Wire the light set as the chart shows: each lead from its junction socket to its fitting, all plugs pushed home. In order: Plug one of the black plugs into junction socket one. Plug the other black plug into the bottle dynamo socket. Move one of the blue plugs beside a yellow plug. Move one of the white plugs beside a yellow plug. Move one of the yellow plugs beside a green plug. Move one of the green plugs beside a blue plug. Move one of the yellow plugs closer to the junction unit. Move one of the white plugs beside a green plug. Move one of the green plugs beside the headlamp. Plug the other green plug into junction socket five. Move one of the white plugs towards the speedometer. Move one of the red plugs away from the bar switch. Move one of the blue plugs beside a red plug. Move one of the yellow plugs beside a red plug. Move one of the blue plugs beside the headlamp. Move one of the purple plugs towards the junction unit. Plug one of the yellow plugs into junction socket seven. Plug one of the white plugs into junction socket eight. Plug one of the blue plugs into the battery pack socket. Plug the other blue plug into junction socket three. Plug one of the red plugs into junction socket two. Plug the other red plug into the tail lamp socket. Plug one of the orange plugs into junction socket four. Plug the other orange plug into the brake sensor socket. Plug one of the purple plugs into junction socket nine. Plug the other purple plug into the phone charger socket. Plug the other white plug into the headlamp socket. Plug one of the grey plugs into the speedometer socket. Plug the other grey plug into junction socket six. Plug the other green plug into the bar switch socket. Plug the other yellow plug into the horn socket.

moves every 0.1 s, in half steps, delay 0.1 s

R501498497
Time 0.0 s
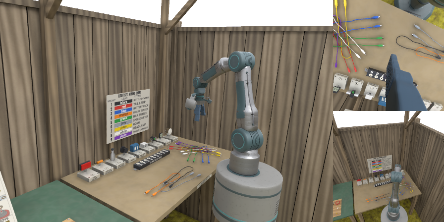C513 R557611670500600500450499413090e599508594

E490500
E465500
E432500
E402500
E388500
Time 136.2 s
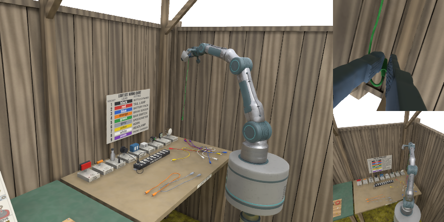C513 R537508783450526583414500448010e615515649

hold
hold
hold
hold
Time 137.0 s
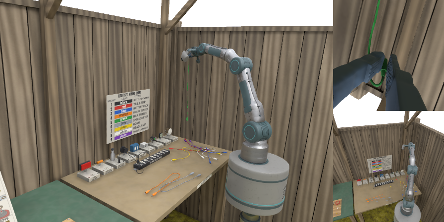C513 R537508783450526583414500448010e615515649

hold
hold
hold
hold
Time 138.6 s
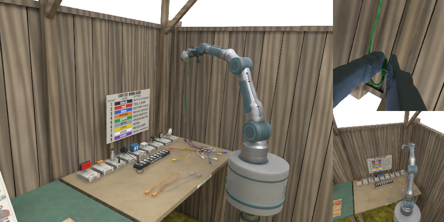C513 R537508783450526583414500448010e615515649

hold
hold
hold
hold
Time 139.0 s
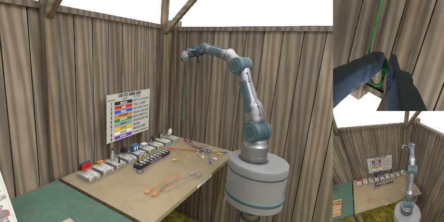C513 R537508783450526583414500448010e615515649

hold
hold
hold
hold
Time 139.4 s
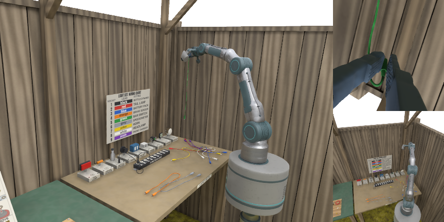C513 R537508783450526583414500448010e615515649

hold
hold
hold
hold
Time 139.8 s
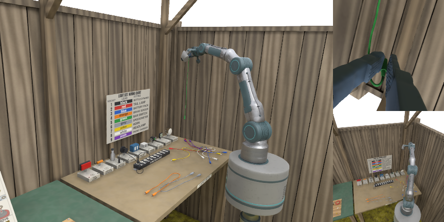C513 R537508783450526583414500448010e615515649

hold
hold
R493498473500498500500
R480500448499498497500
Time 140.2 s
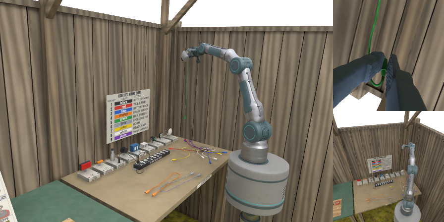C513 R537508783450526583415499448010e615515649

R468500419496498495500
R459502404493498496500
R456504397493498496500
R456506397493498496500
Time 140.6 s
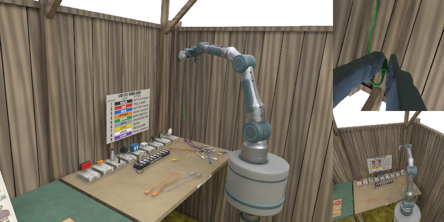C513 R529509766449529581415500447010e616511640

R457506397493498496500
R455506395493498496500
R454504394493498496500
R454504394493498496500
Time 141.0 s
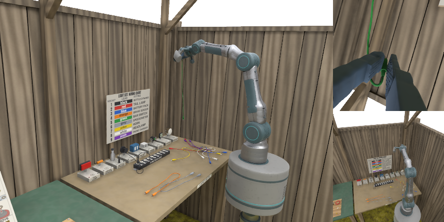C513 R520510745450534580415500447010e618508629

R455504397493498496500
R457504398492498497500
R455506397492498497500
R456504395493496496500
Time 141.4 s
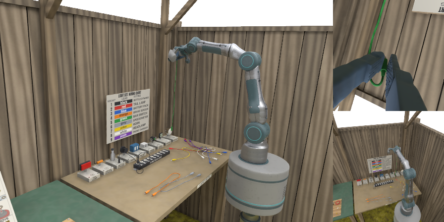C513 R510512723450539577416500446010e619507622

R456504395493496496500
R458504397493498496500
R457506399493498496500
R454506399493498496500
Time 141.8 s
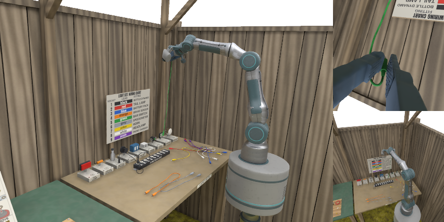C513 R501513702451544575416500445010e618507618

R457504399492498497500
R458504399492498497500
R458506399493496496500
R458506399493498496500
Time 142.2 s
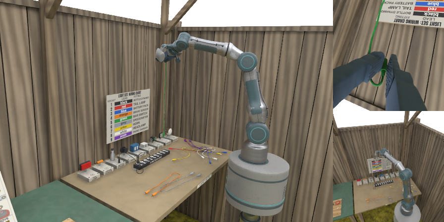C513 R491515680451549572417500444010e613508615

R457504400492498497500
R456504399492498497500
R457504400493498495500
R458506400495498497500
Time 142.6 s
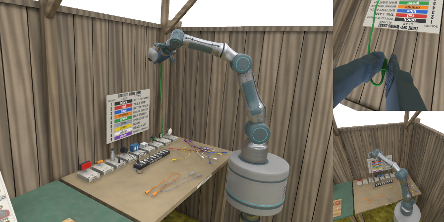C513 R481516659452555569418499443010e604510611

R458504400494498501500
R458504400495498504500
R457502401494496508500
R457504401495496511500
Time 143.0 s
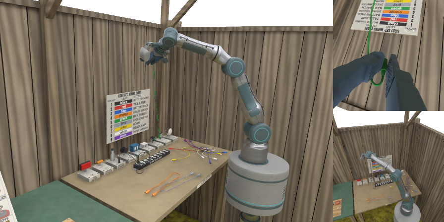C513 R471518637451557566418497442010e592515605

R457504404494498515500
R456510406493498520500
R453526412494496523500
R453540423493496522500
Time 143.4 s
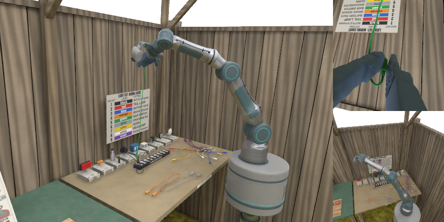C513 R461520617444554563420485442010e583521597

R453556433492494516500
R452568438491494511500
R450574440491496506500
R452574441492496502500
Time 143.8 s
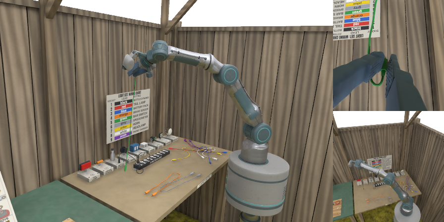C513 R450533602437551558424473441010e580524591

R456574446492494502500
R465568459492494505500
R482540476494496506500
R498514492
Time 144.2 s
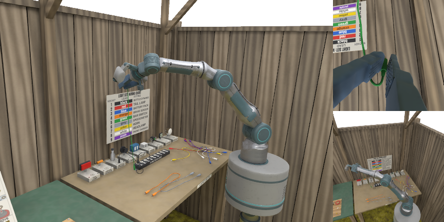C513 R440549592434552554426468440010e572531587

hold
hold
hold
hold
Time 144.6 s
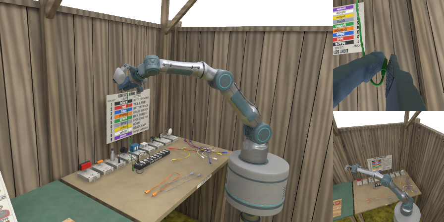C513 R440549591433552553427467440010e572531587

R505496503
R506496506
R506496506
hold
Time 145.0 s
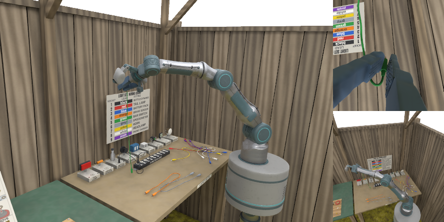C513 R440549592433552553427467440010e572531587

hold
hold
hold
hold
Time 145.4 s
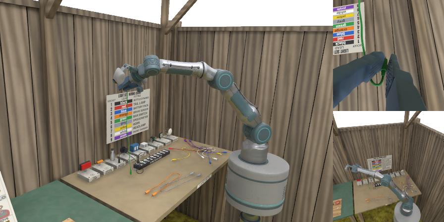C513 R440549592433552553427467440010e573531587

hold
R507530512498500492500
R511562524498498482500
R519576539497498472500
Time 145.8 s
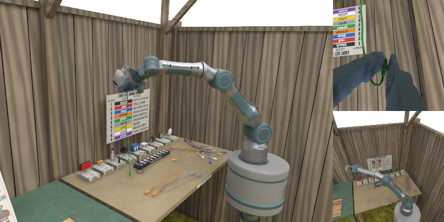C513 R440554593435555552426470440010e572531587

R529570549498498464500
R535566554498498462500
R534568555497500463500
R534570554497500470500
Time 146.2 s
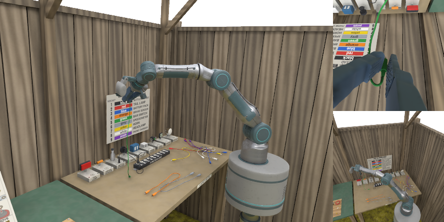C513 R445569603450570550422488439010e571532592

R534574557496498479500
R536576561494498488500
R536578564493500492500
R536580564492500494500
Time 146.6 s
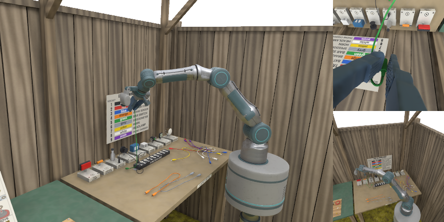C513 R452586615459578548421497438010e572530598

R536582564494498495500
R536580564492498497500
R535580564493498497500
R535580565494500495500
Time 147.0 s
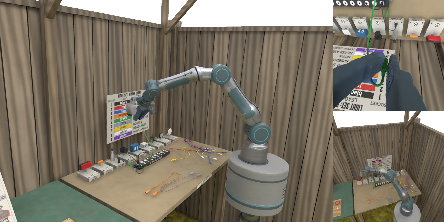C513 R458604629461581543422496438010e575526605

R535582562494500495500
R535582562493498496500
R535580565493498496500
R536580566494498495500
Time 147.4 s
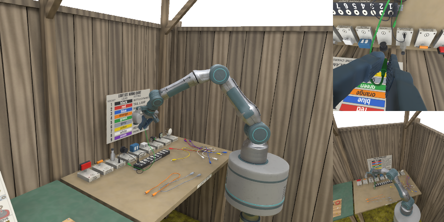C513 R465622642463585539423496437010e575526611

R535580564495500496500
R534582562495500496500
R534580562493498496500
R535582564493498496500
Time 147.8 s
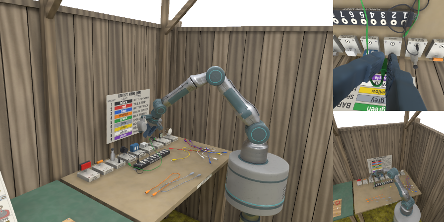C513 R471640656466587535423495437010e572529619

R535580564494498498500
R535580564495500496500
R533578563495500496500
R529576555495498496500
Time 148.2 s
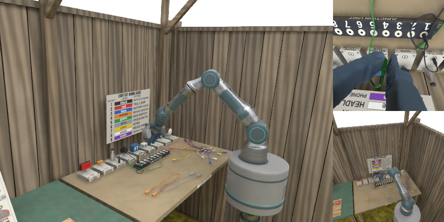C513 R478657670468590531423495436010e568535628

R524572545494498498500
R516562530494500498500
R507550517497500497500
R500534506
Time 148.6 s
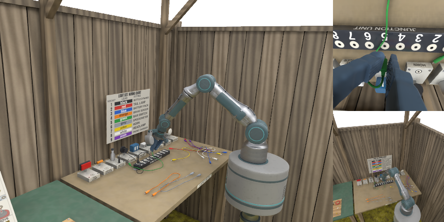C513 R482673678470592526424494436010e563543637

R499520501500500500500
hold
R503500500
hold
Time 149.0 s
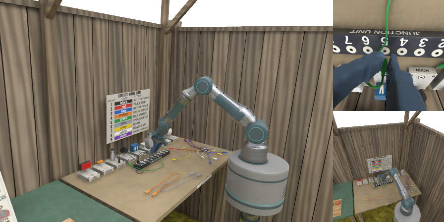C513 R481677679470592526424494436010e560547638

hold
hold
hold
R501496499
hold
R503496497
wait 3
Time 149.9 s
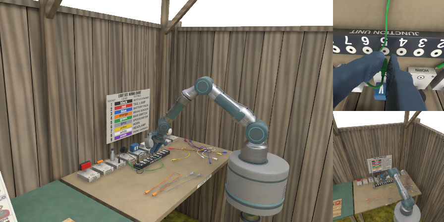C513 R481677678470592526424494436010e560547638

R503500500
R504504501
R504508501499500501500
R504508501
R506508500500500503500
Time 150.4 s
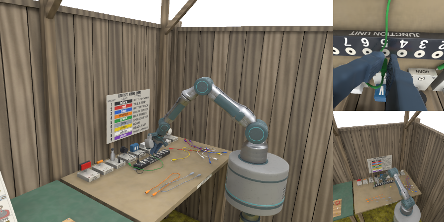C513 R482678679470592526424493436010e560547639

R506508500
R504510501
R503510500499500499500
R503508500497500497500
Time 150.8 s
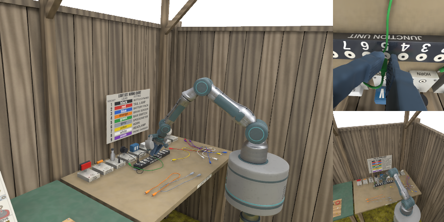C513 R482681679469592526424493436010e560548639

R503508500494500497500
R504510498491498495500
R505512497493498493500
R506516497494500495500
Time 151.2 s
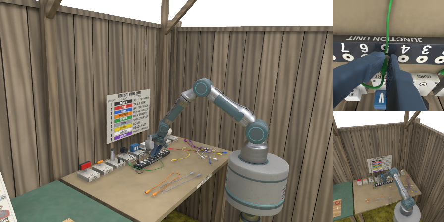C513 R482682679472593522424492435010e559550641

R507518495496500496500
R508522497
R507524498
R508524497
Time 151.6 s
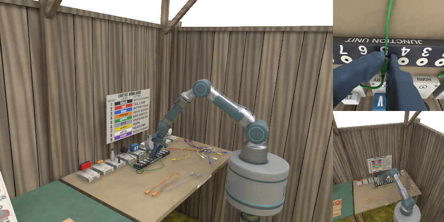C513 R482683678472594521424492435010e558551641

R508528497
R510534495
R510538495
R511542494
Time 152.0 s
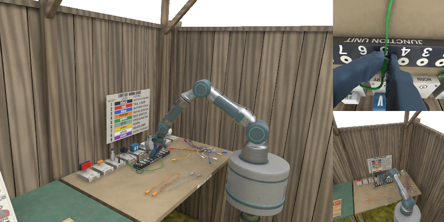C513 R482684678472594521424492435010e558552641

R500498500500500500500
R503498500500500497500
R503498500499500499500
hold
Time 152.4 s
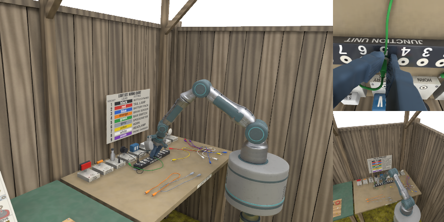C513 R482684678473594521424493435010e558552641

hold
hold
R506498500499502499510
R507498498497502497500
hold
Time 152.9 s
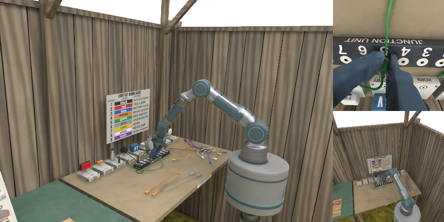C513 R482684678473594520424492435011e558551641

hold
hold
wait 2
R504498498
R506496497
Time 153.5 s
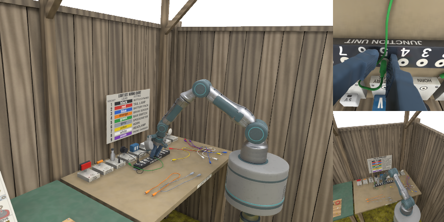C513 R482684678474595519424492436020e558551641

R510484492500502500500
R514468491503506500500
R522450490503514500500
R531438492503522500500
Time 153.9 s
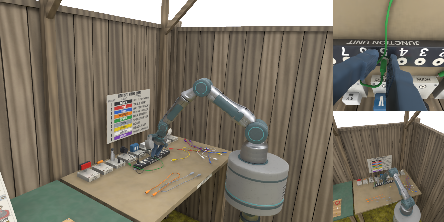C513 R484681677474594520423493437020e560549640

R543438504504530498500
R556444519505534496500
R565452535505536496500
R570458546504536497500
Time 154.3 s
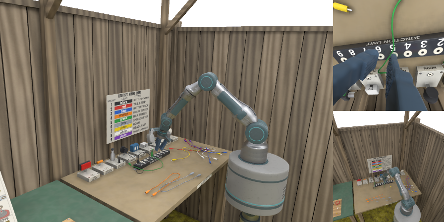C513 R492669678480594528412495453020e566539636

R572462549504538497500
R573462550505538498514
R573460548506536495500
R575460548505536495500
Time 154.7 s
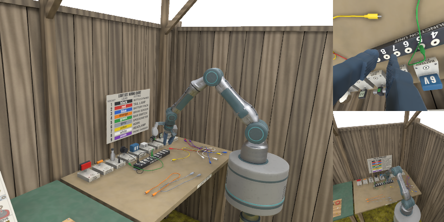C513 R507661688490593534402497479020e574532638

R573460548507536497500
R572460549506536497500
R573462548506538496500
R574462547506538498500
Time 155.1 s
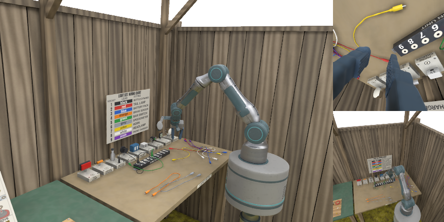C513 R522653698502592539400500505034e581527640

R574460546506536497500
R574458545506536497500
R571460546505536497500
R572462548505536496500
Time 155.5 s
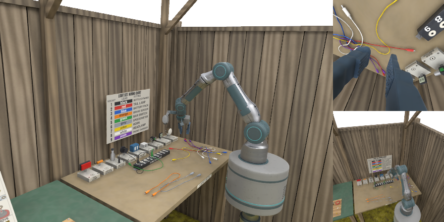C513 R538645708514591540405501532034e588524642

R573462546505536496500
R573460545507536497500
R568462542507536496500
R564464539505532497500
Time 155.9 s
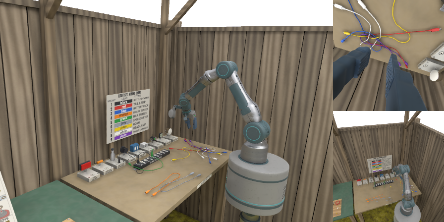C513 R553637718526589538417501556034e594522645

R549474528503524498500
R533480517503516497500
R515490508503508497500
hold
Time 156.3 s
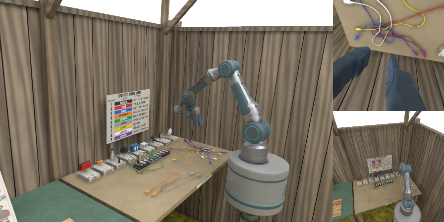C513 R563632725534588534429501570034e597521648

hold
R501496496
hold
R503504494494496503500
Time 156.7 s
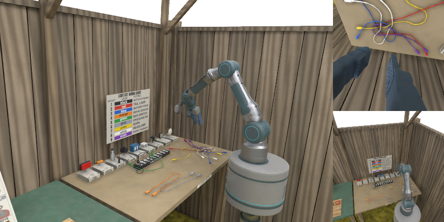C513 R564631725535587534430501571034e597521648

R503512492487492504500
R504520487479488507500
R503528483471486508500
R505532482469484507500
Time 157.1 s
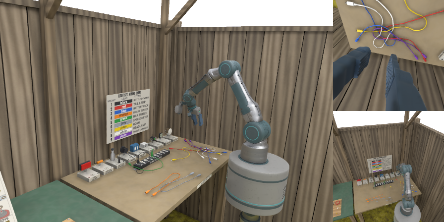C513 R564634724531591528426505567034e599521649

R505532482467482508500
R506530479468482508500
R507530479468482508500
R504530479466482508500
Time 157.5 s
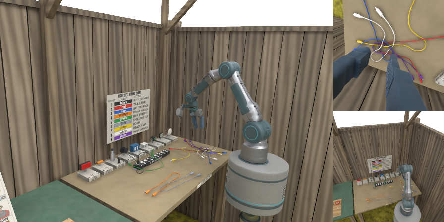C513 R565641720523597510418515555034e600523655

R506530481467482509500
R508530480467482508500
R507530478467482508500
R506530480468482509500
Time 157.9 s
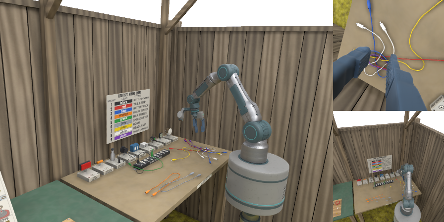C513 R566648717518598489410521539034e599528662

R506530480467484508500
R507528480467484508500
R507528480467482507500
R507528480468482509500
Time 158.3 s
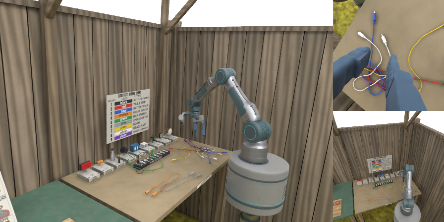C513 R567655713515593468405522521034e598536671

R507528480468482508500
R509528479466482509500
R507528478466482508500
R507528478468484507500
